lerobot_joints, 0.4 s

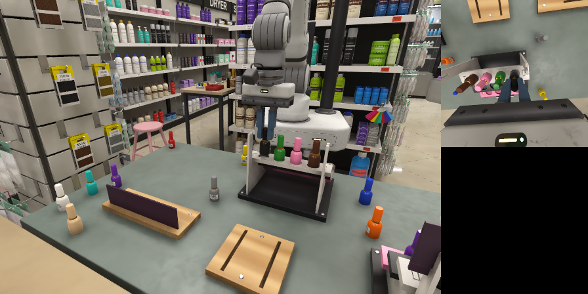R joints 6 17 117 0 46 6, 504 -47 171, 0 0 -100, -22 -98 0, 14. Torso joints 487. Base. Camera 1072 13 366, -88 -27 -38, -29 96 -1
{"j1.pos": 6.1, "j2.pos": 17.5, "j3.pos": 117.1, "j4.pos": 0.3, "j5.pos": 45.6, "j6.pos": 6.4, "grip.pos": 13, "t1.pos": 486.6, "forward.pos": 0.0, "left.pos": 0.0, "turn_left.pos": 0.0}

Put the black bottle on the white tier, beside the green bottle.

{"j1.pos": 6.3, "j2.pos": 17.8, "j3.pos": 117.4, "j4.pos": 0.3, "j5.pos": 45.0, "j6.pos": 6.2, "grip.pos": 0, "t1.pos": 486.6, "forward.pos": 0.2, "left.pos": 0.0, "turn_left.pos": 0.0}
